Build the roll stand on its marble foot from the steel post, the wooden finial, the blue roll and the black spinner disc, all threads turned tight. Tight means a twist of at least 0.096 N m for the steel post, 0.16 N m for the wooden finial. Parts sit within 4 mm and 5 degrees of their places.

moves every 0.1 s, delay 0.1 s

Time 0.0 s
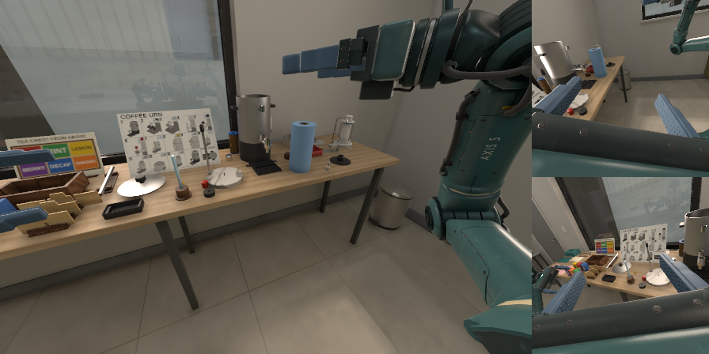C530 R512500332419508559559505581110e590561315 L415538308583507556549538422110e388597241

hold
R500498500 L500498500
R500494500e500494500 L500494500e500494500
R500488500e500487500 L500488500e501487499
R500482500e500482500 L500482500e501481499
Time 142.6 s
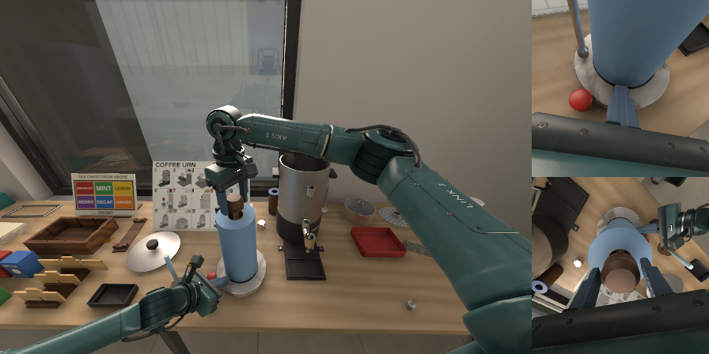C530 R477579343500600500445499416058e549534325 L468643330548563561579500438000e385587252

hold
R500500501500500500482
hold
hold
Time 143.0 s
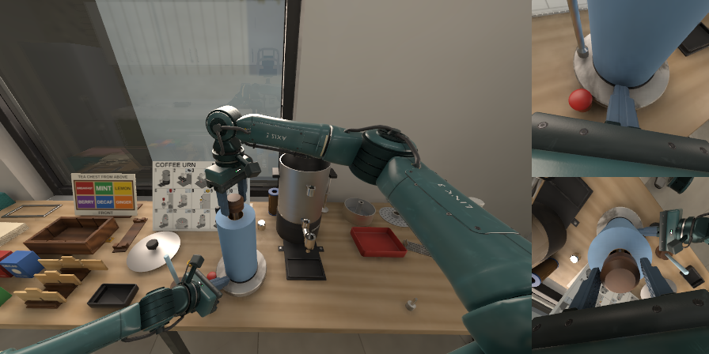C530 R476579343500600500447499415054e549534325 L468643330548563561579500438000e385587252

hold
R500501500500504500500
R500501500500523500500
R500501501500543500500
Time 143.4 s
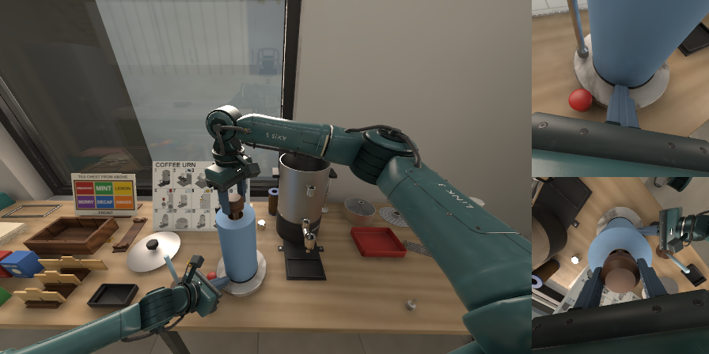C530 R477579343499600500441500419049e549534325 L468643330548563561579500438000e385587252

R500501501500552500500
R500501501500553500500
R500501501500554500500
R500501501500554500500
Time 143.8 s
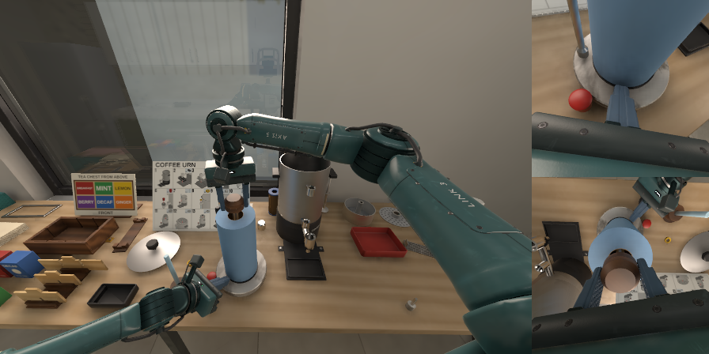C530 R477579343499600500400499494049e550533325 L468643330548563561579500438000e385587252

R499501500500555500500
R499501500500554500500e499493499
R500501501500553500500
R500501501500553500500
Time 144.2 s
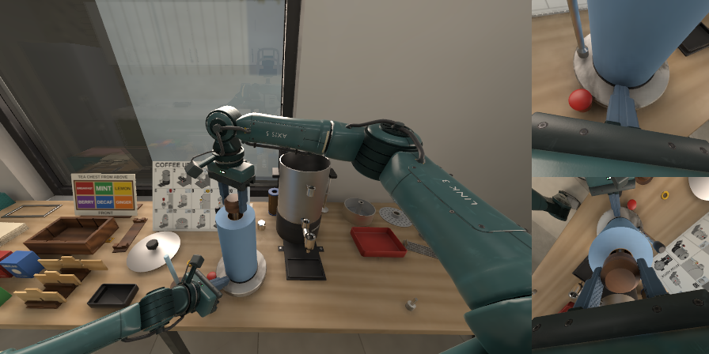C530 R476579343500600500421499561049e549532325 L468643330548563561579500438000e385587252

R499501501500554500500
R499501501500554500500
R499501500500554500500
R499501500500554500500
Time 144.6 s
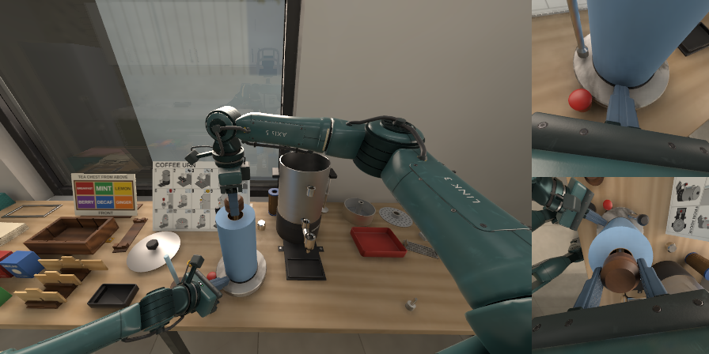C530 R476579343500600500491500600049e549530325 L468643330548563561579500438000e385587252

R500501501500554500500e500492498
R500501501500553500500
R499501501500553500500
R499501501500554500500
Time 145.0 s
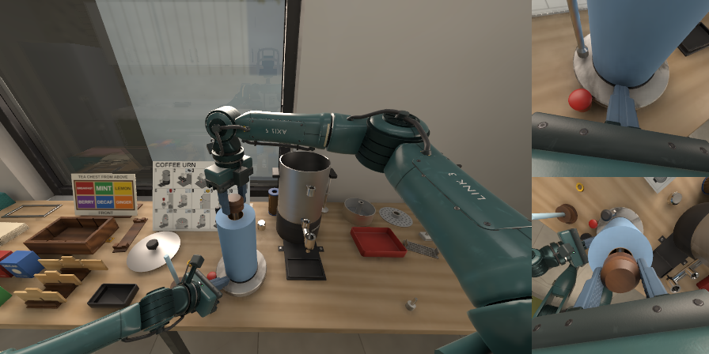C530 R477579343500600500574500568049e549526324 L468643330548563561579500438000e385587252

R499501501500554500500
R499501501500554500500
R500501501500554500500
R500501501500553500500
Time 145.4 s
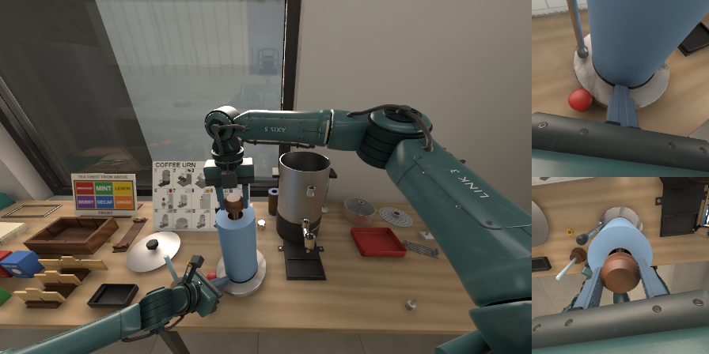C530 R476579343500600500600500502049e549525323 L468643330548563561579500438000e385587252

R500501501500553500500
R499501501500554500500e499491497
R499501501500553500500
R500501501500550500500
